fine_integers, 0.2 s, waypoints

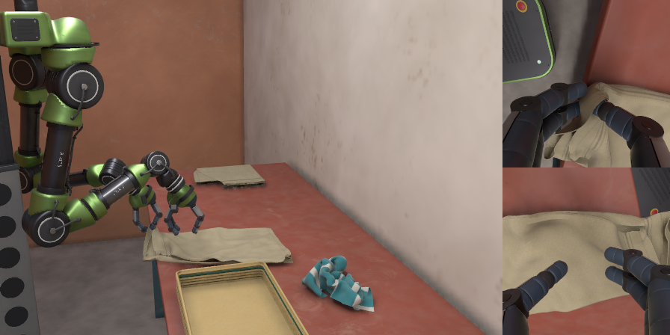R 377 -227 905, 12 11 -99, -77 64 -3, 40, tips 0 -29 145, 12 28 147, -12 28 147. L 344 -23 844, 15 -11 -98, 97 -19 17, 0, tips 0 5 142, 12 -8 145, -12 -8 145. Base. Camera -295 -1588 1539, 54 80 -28, 83 -56 0
37728,-22745,90487,-12742,26972,678,3972,0,-2898,14544,1152,2777,14674,-1151,2791,14659,34429,-2325,84378,22936,18706,692,0,0,547,14181,1152,-758,14484,-1151,-820,14493,0,0,0

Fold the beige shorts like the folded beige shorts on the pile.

35460,-20430,89870,-14034,26306,666,3933,0,-2862,14538,1151,2787,14668,-1151,2765,14652,34447,-2330,84375,22935,18711,691,9,0,-861,13432,1151,515,13880,-1151,538,13868,-4,6,6
